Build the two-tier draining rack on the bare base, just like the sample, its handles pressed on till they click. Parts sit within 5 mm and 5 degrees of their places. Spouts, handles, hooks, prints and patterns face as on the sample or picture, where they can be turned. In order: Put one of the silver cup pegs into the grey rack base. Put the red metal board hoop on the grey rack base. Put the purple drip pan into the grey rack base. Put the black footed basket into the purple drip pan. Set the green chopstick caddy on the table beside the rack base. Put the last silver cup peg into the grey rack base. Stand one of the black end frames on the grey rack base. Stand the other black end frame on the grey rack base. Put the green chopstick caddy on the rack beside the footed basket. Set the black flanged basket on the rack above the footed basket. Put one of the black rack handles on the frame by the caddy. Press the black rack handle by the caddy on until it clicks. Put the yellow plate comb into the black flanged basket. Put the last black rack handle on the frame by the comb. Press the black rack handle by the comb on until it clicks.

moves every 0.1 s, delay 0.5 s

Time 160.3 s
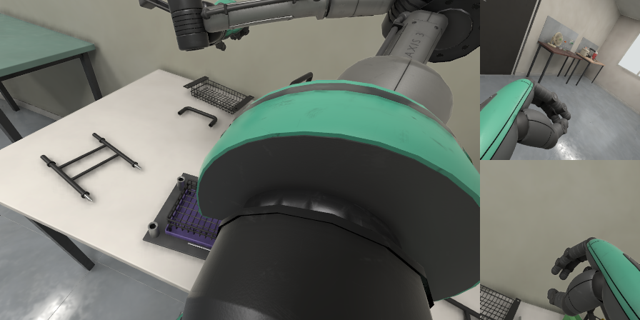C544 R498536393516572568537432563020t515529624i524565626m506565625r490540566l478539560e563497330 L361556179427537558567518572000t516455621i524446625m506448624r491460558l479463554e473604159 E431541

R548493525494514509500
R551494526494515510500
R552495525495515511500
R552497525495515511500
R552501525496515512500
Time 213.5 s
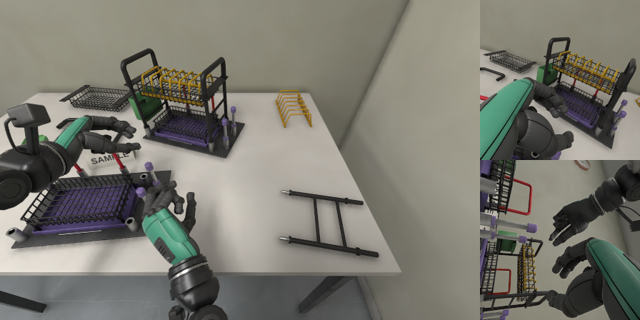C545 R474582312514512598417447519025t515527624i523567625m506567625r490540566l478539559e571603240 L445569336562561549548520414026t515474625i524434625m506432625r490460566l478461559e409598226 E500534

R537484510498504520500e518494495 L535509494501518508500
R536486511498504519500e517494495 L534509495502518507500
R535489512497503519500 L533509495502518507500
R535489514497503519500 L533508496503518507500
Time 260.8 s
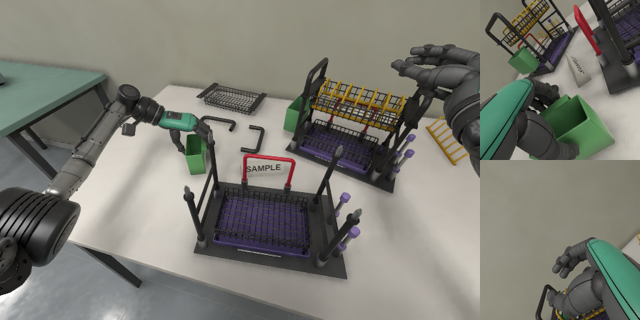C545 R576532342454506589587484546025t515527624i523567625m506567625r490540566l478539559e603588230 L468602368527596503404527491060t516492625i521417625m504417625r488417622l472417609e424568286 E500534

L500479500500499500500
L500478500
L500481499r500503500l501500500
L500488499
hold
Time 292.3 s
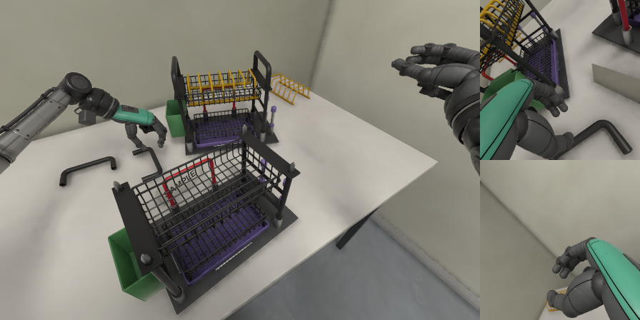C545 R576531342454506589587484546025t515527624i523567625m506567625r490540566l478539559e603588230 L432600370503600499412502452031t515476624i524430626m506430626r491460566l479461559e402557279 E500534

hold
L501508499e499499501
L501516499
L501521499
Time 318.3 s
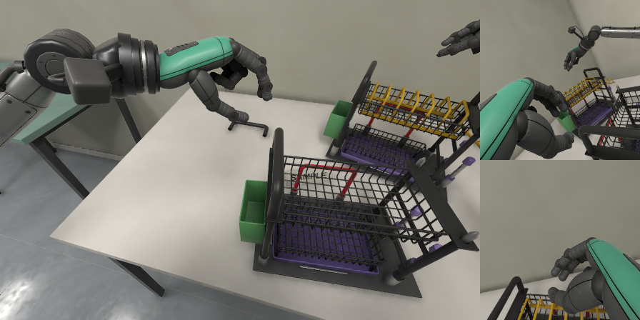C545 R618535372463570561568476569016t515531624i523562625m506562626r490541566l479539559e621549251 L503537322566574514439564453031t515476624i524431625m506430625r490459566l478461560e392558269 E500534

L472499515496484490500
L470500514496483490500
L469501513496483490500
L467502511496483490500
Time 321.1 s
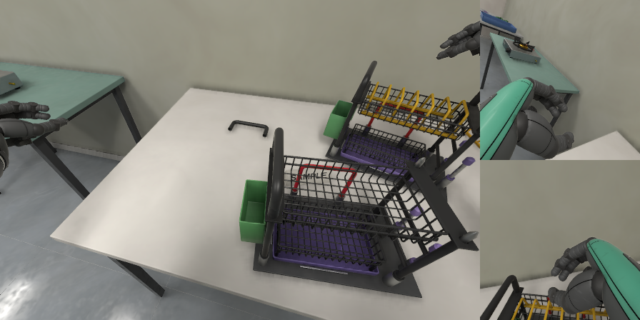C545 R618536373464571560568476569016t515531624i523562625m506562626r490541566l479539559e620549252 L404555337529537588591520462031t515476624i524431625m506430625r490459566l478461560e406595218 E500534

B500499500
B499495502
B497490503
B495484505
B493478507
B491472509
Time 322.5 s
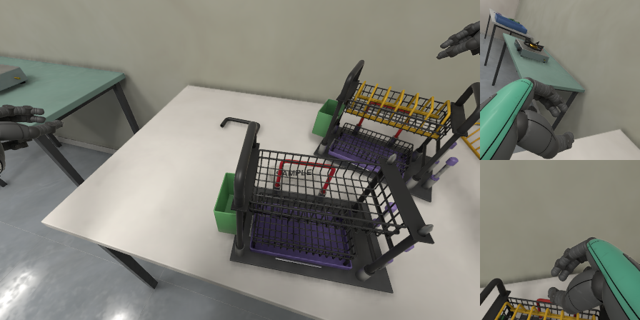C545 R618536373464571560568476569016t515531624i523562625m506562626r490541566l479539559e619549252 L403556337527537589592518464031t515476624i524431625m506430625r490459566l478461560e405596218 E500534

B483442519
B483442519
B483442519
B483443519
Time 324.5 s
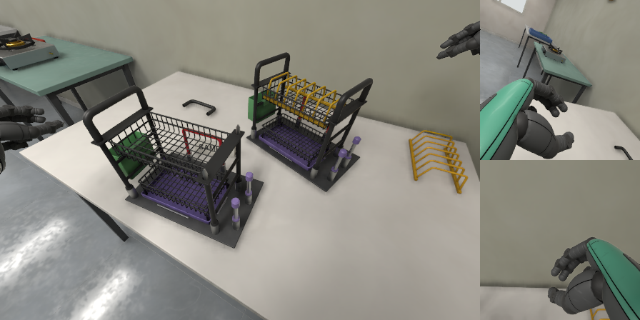C545 R618536373464571560568476569016t515531624i523562625m506562626r490541566l479539559e620549252 L403556337527537589591519464031t515476624i524431625m506430625r490459566l478461560e406596217 E500534

hold
hold
R505506499498500498500
R510513498496499496500
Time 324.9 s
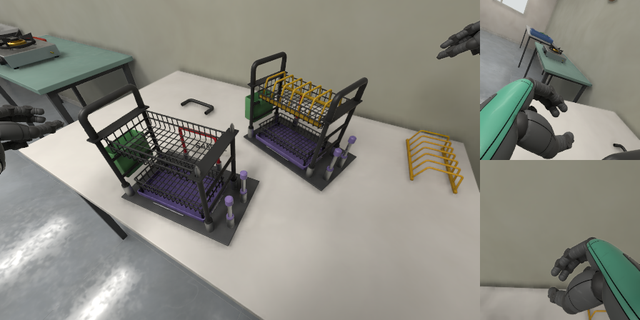C545 R618536373464571560568476569016t515531624i523562625m506562626r490541566l479539559e620549252 L403556337527537589591519464031t515476624i524431625m506430625r490459566l478461560e406596217 E500534

R517524498493498494500
R523531497491497492500
R527537496489497490500
R530539495489497489500
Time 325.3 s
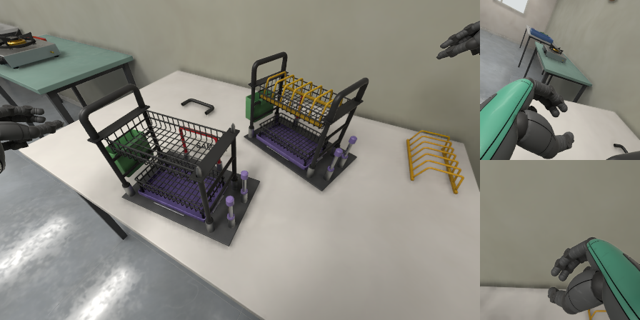C545 R619537373465572560568476569016t515531624i523562625m506562626r490541566l479539559e620549252 L403556337527537589591519464031t515476624i524431625m506430625r490459566l478461560e406596217 E500534

R530541496488497488500
R530541496488497488500
R529540496488497488500
R530540495488497489500
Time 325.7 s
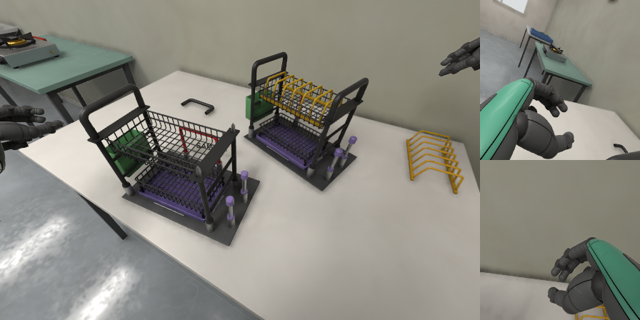C545 R626547372469580551563477574016t515531624i523562625m506562626r490541566l479539559e621549251 L403556337527537589591519464031t515476624i524431625m506430625r490459566l478461560e406596217 E500534

R531540495488497489500
R530539495489497489500
R528536496490497489500
R525531496491498490500
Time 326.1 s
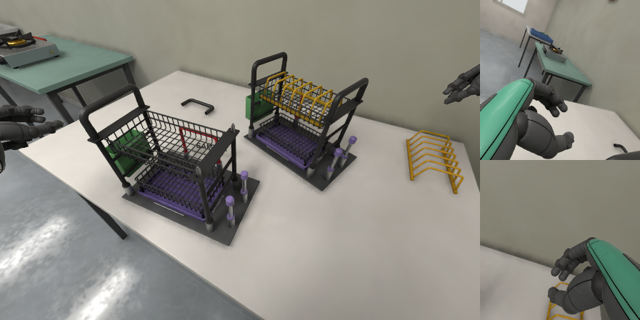C545 R640566369483593534555481581016t515531624i523562625m506562626r490541566l479539559e620550252 L403556337527537589591519464031t515476624i524431625m506430625r490459566l478461560e406596217 E500534

R519524497493499492500
R513516498495499495500
R507508499497499497500
hold
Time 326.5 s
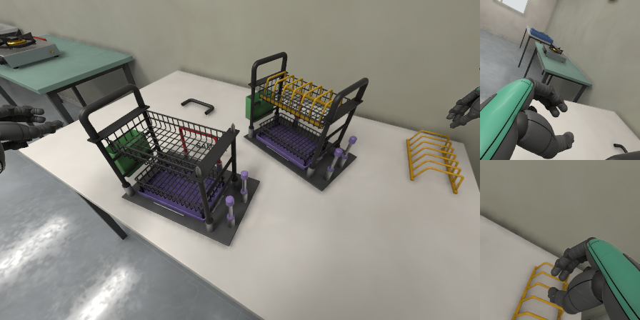C545 R651581366494598519550486586016t515531624i523562625m506562626r490541566l479539559e618552255 L403556337527537589591519464031t515476624i524431625m506430625r490459566l478461560e406596217 E500534

hold
hold
hold
R499508500
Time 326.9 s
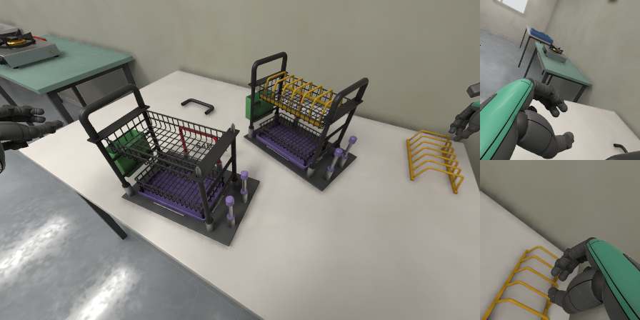C545 R658590365503599510546490588016t515531624i523562625m506562626r490541566l479539559e615552260 L403556337527537589591519464031t515476624i524431625m506430625r490459566l478461560e406596217 E500534

R497517501
R497523501
R498523501
R499520501
R500518501
R501515501
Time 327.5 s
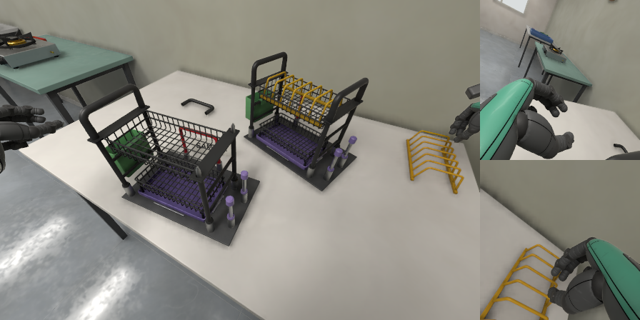C545 R658592365504599509546490588016t515531624i523562625m506562626r490541566l479539559e615554260 L403556337527537589591519464031t515476624i524431625m506430625r490459566l478461560e406596217 E500534

R501513501
R500508501
hold
R500500499
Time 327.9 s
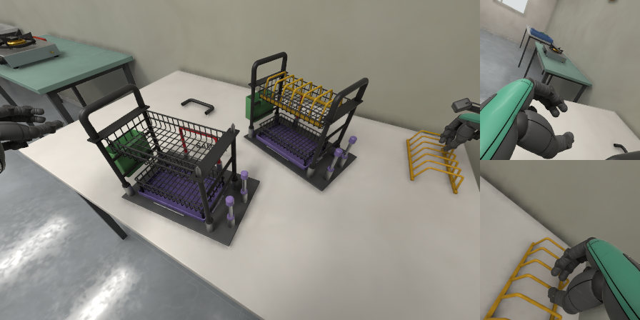C545 R657601365504599509546490588016t515531624i523562625m506562626r490541566l479539559e614556260 L403556337527537589591519464031t515476624i524431625m506430625r490459566l478461560e406596217 E500534

hold
hold
Rt500505500i500496500m500494499
hold
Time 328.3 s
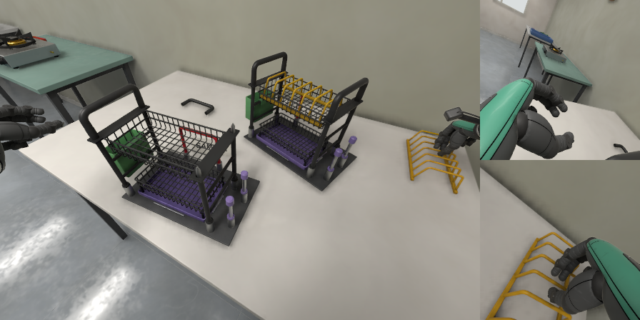C545 R658606365504599509546490588016t515531624i523562625m506562626r490541566l479539559e613557261 L403556337527537589591519464031t515476624i524431625m506430625r490459566l478461560e406596217 E500534

R500500500t500505500i500496500m500494500
Rt500504500i500496500m500495500
Rt500504500i500496500m500495500
Rt500504500i500496500m500499500
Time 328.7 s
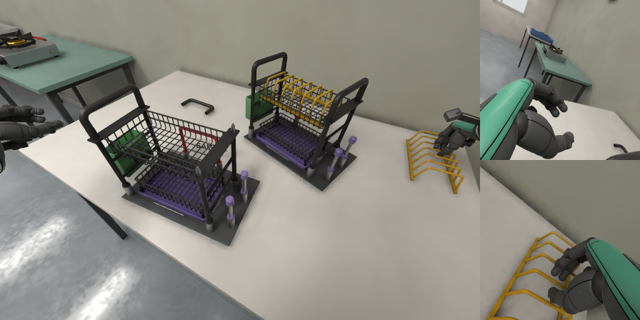C545 R658606365504599509546490588016t515531624i523562625m506562626r490541566l479539559e613558261 L403556337527537589591519464031t515476624i524431625m506430625r490459566l478461560e406596217 E500534

Rt500499500i500495500
Rt500504499i500499500m499497499
Rt501511496i499496498m499493497r500500499l500500499
Rt502518493i498494497m499491496r500500497l500500497
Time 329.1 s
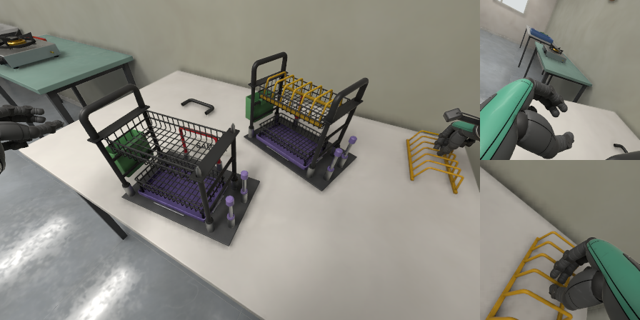C545 R658606365504599509546490588005t515537624i523557625m507556626r490541566l479539559e613558261 L403556337527537589591519464031t515476624i524431625m506430625r490459566l478461560e406596217 E500534

Rt502519493i498493497l501500497
Rm500491496r500500497
Ri499492497r500500497l501501498
Rl500500498
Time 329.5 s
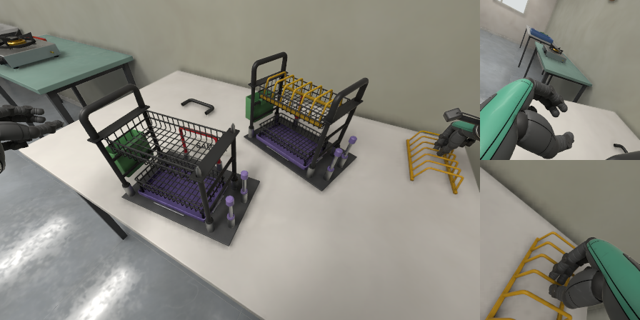C545 R658606365504599509546490588003t515537625i524554626m506554626r490541566l479539559e613558261 L403556337527537589591519464031t515476624i524431625m506430625r490459566l478461560e406596217 E500534

Rr500500497l500500498
Rl500500498
Rr500500497l500501498
R500499500
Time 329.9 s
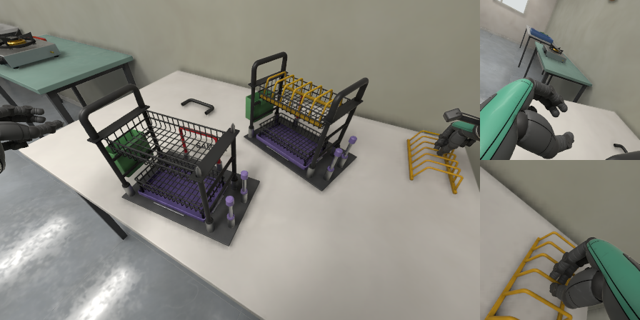C545 R658606365504599509546490588000t515539624i523554625m507554626r490540562l479539556e613558261 L403556337527537589591519464031t515476624i524431625m506430625r490459566l478461560e406596217 E500534

R500498500
Rr499501499l500501499
hold
hold
Rm498491495r500501499l501499501
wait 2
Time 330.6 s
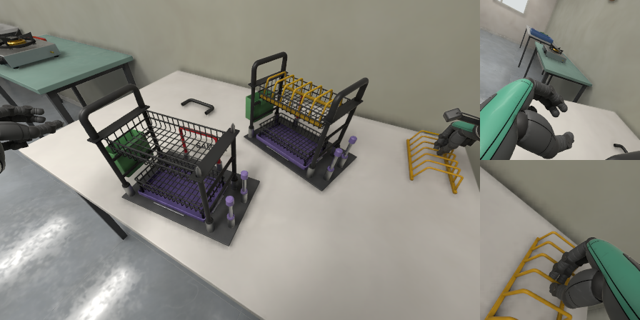C545 R658606365504599509546490588000t515539624i524554625m507554626r491540558l479540553e613557261 L403556337527537589591519464031t515476624i524431625m506430625r490459566l478461560e406596217 E500534

Rl501499501
hold
Rl501499501
hold
hold
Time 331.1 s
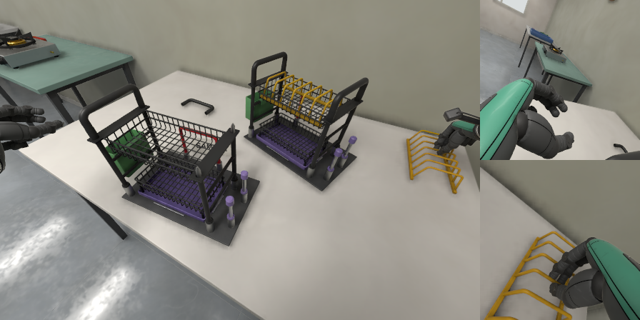C545 R658606365504599509546490588000t515539624i524554625m506554625r490542557l479540552e613557261 L403556337527537589591519464031t515476624i524431625m506430625r490459566l478461560e406596217 E500534

hold
R500494500
R500488500
R500481500
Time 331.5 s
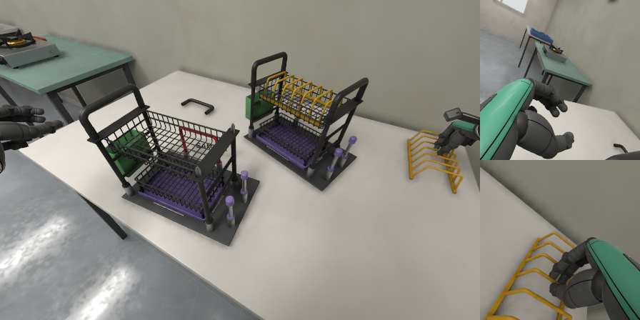C545 R658606365504599509546490588000t515539624i524554625m506554625r490542557l479539553e613557261 L403556337527537589591519464031t515476624i524431625m506430625r490459566l478461560e406596217 E500534

R499478499e506491497
R499479499e505491497
R500485499
R500491500
hold
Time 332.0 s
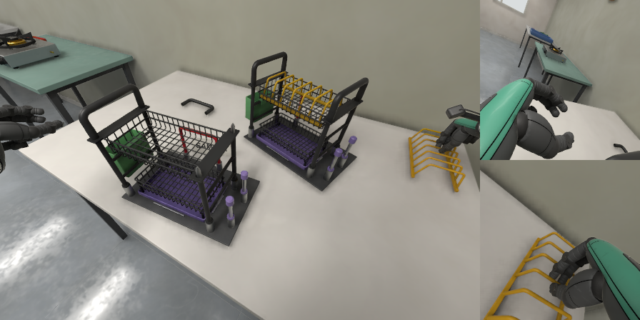C545 R658602365504599509546490588000t515538624i524554625m506554625r490542557l479539553e613556261 L403556337527537589591519464031t515476624i524431625m506430625r490459566l478461560e406596217 E500534

hold
hold
hold
R494492502501498502500
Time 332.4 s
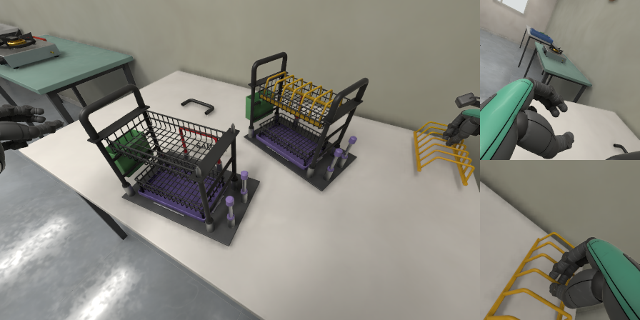C545 R658596366504599510546490588000t515539624i524554625m506554625r490542557l479539553e615554260 L403556337527537589591519464031t515476624i524431625m506430625r490459566l478461560e406596217 E500534

R488483505501495503500
R480470508502490505500
R474461510502487507500
R470454509503484508500
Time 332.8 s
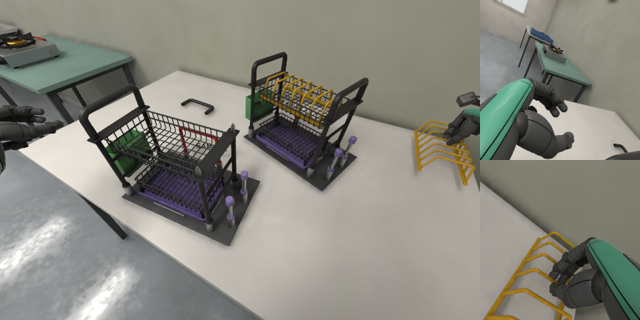C545 R658596365504599509546490588000t515538624i524554625m506554625r490542557l479539553e615554260 L403556337527537589591519464031t515476624i524431625m506430625r490459566l478461560e406596217 E500534

R469452507504483508500
R470451502505483508500
R470450498506483507500
R470451492507482506500
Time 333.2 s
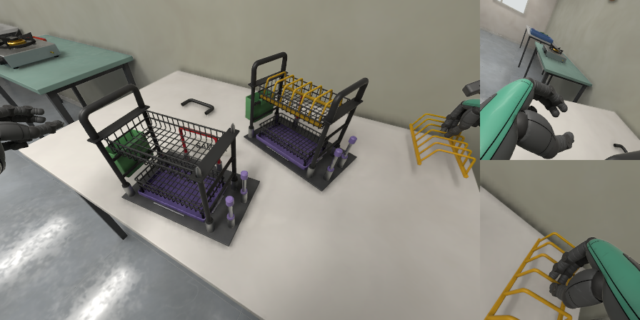C545 R650586369496599512536490593000t515538624i524554625m506554625r490542557l479539553e614551262 L403556337527537589591519464031t515476624i524431625m506430625r490459566l478461560e406596217 E500534

R470452488507482505500
R470454484507482505500
R468455481508482504500e507495490
R466458477508483503500
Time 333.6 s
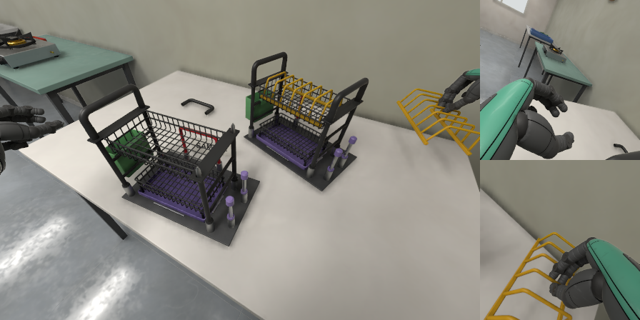C545 R639569371484597516517487598000t515538624i524554625m506554625r490542557l479539553e614548264 L403556337527537589591519464031t515476624i524431625m506430625r490459566l478461560e406596217 E500534

R464461474508483502500
R461465474507484501500
R458469474507484500500
R453474475506485499500
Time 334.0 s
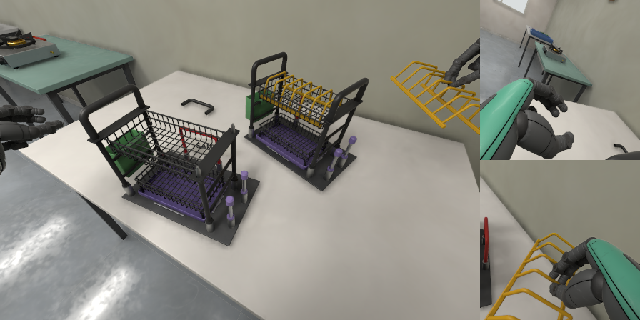C545 R625547365472594521491475596000t515538624i524554625m506554625r490542557l479539553e616545262 L403556337527537589591519464031t515476624i524431625m506430625r490459566l478461560e406596217 E500534

R451478475506485498500
R449482477505486497500
R447485478505487497500
R444490482503488497500
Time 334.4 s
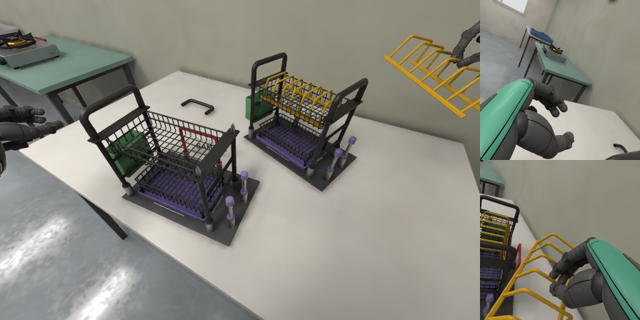C545 R609532356466591525470465589000t515538624i524554625m506554625r490542557l479539553e619546257 L403556337527537589591519464031t515476624i524431625m506430625r490459566l478461560e406596217 E500534

R443495485502489497500
R442498487502490496500e494502511
R442499487502490496500e493501513
R442500488502490496500
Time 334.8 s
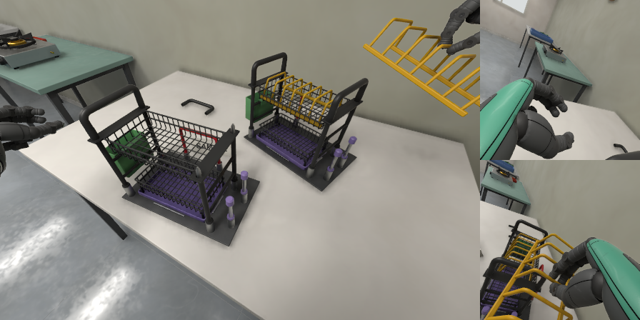C545 R589524346466590526452459578000t515539624i524554625m506554625r490542557l479539553e619547255 L403556337527537589591519464031t515476624i524431625m506430625r490459566l478461560e406596217 E500534

R442502491501491496500
R442505494500492496500
R442507496500493496500
R442509496500493496500
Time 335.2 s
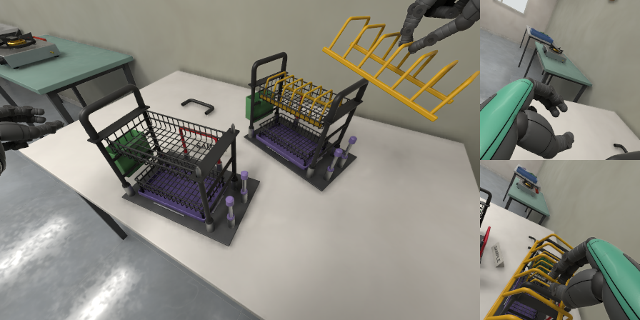C545 R568522341467591524440460569000t515539624i524554625m506554625r490542557l479539553e618548258 L403556337527537589592519464031t515476624i524431625m506430625r490459566l478461560e406595217 E500534

R443509497500494496500
R443509497499494496500
R442509497499493496500
R442510498499493496500
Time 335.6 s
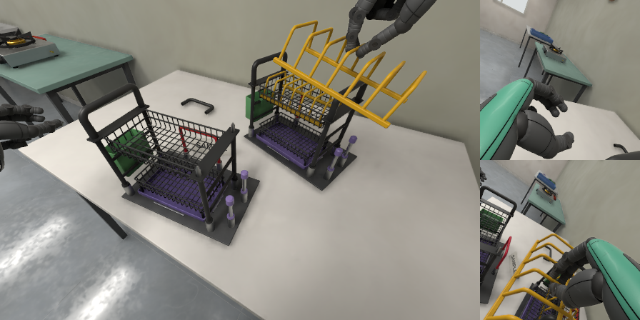C545 R545523338470593521430464561000t515539624i524554625m506554625r490542557l479539553e612548267 L403556336527537589592519464031t515476624i524431625m506430625r490459566l478461560e406595217 E500534

R443511500499494495500
R443512501499495496500
R443513502498495496500e462492519
R443513502498495496500e461491516
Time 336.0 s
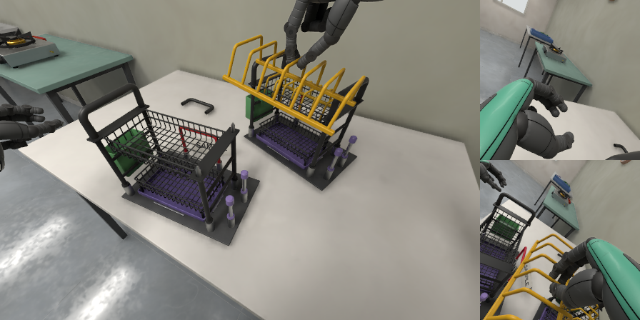C545 R518528337475595517421470554000t515539624i524554625m506554625r490542557l479539553e598547281 L403556336527537589592519464031t515476624i524431625m506430625r490459566l478461560e406595217 E500534

R444513502498495496500
R443513502498495496500
R444514503498495497500
R448516503498496497500
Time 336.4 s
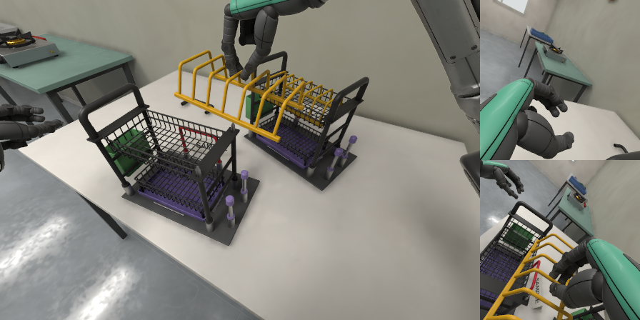C545 R498532337480597513416476548000t515539624i524554625m506554625r490542557l479539553e587546288 L403556336527537589592519464031t515476624i524431625m506430625r490459566l478461560e406595217 E500534

R457519503499496497500
R474520501
R490519501
R500512501
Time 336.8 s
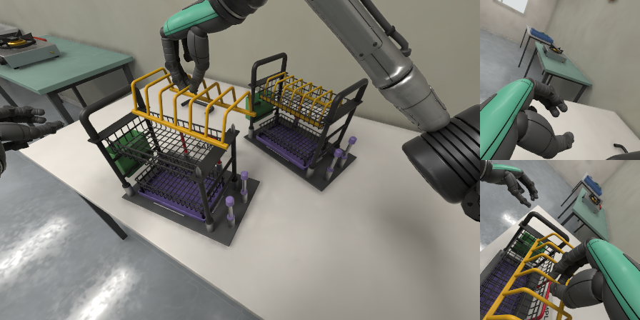C545 R475539338486599508411484543000t515539624i524554625m506554625r490542557l479539553e570542295 L403556337527537589592519464031t515476624i524431625m506430625r490459566l478461560e407596217 E500534

hold
hold
hold
R500500499499499501500
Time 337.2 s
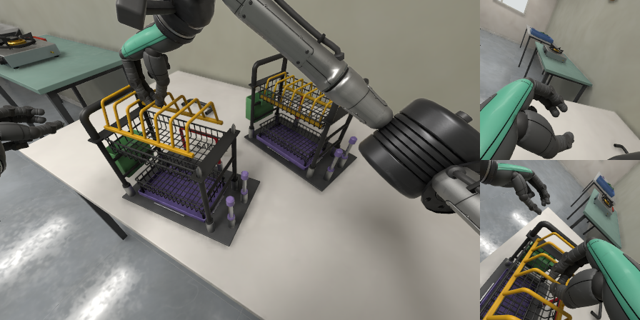C545 R459548338489599506409488539000t515539624i524554625m506554625r490542557l479539553e555542296 L403556337527537589592518464031t515476624i524431625m506430625r490459566l478461560e407596217 E500534

R500501499499499502500
R499502500499499502500
R499503499
R499505499499499501500
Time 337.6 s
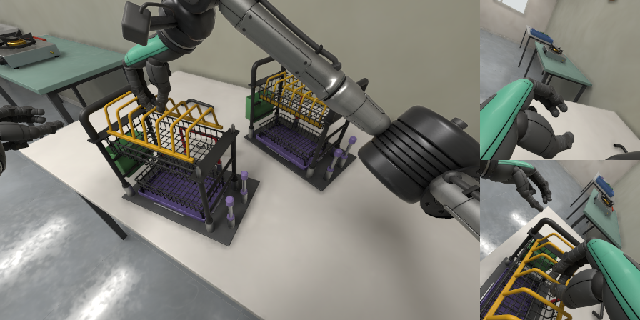C545 R460549339489599506409487539000t515539624i524554625m506554625r490542557l479539553e555543296 L403556337527537589591519464031t515476624i524431625m506430625r490459566l478461560e407596217 E500534

R500508499
R501510500
R501512499
R500515499
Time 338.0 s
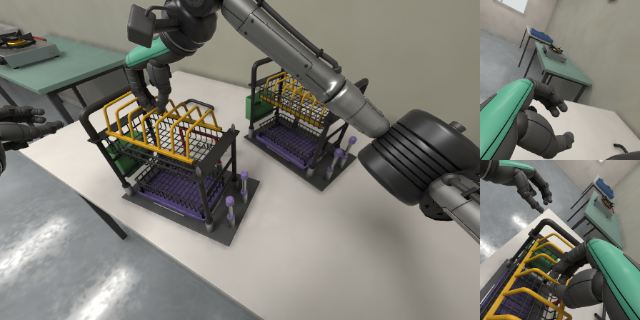C545 R459550339486599505409486538000t515539624i524554625m506554625r490542557l479539553e556544296 L403556337527537589591519464031t515476624i524431625m506430625r490459566l478461560e406596217 E500534

R499516499
R500516500
R500514500
R500508500
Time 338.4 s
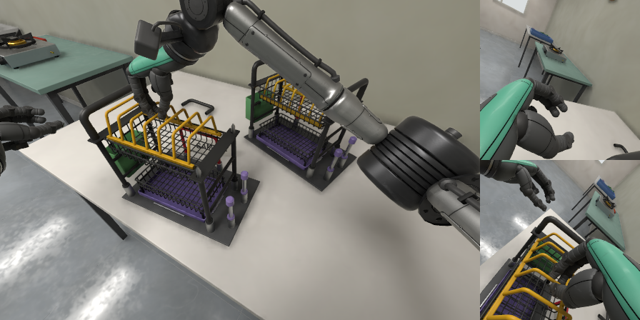C545 R459554338486599504408485537000t515539624i524554625m506554625r490542557l479539553e557547295 L403556337527537589591519464031t515476624i524431625m506430625r490459566l478461560e407596217 E500534

hold
hold
R501500499t501513496i499494498m500493497l500499501
Rt500505499i500498499m500498499
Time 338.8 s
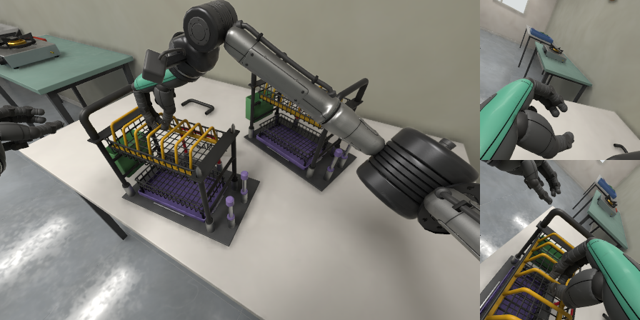C545 R459561338486599504408485537000t515539624i524554625m506554625r490542557l479539553e558551294 L403556337527537589591518464031t515476624i524431625m506430625r490459566l478461560e407596217 E500534

Rt500499500i500501500m500501500l500501500
R500499500l500501500
Rt500498500i499502500m500502500
Rt500498500i500503500m500502500l501500500
